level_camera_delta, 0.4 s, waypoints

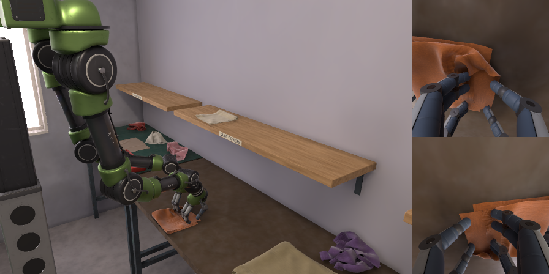R -55 808 1226, -18 98 10, -83 -10 -55, 34, tips 0 -25 145, 12 26 147, -12 26 146. L -96 807 1292, 2 98 -21, 83 10 55, 34, tips 0 25 145, 12 -26 146, -12 -26 147. Base. Camera 1607, 0 33 94, 100 0 0

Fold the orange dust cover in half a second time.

R500505499499500501504t500495502i500499500 L499504500499500501504t500503502i500500500m500500500 B500500500
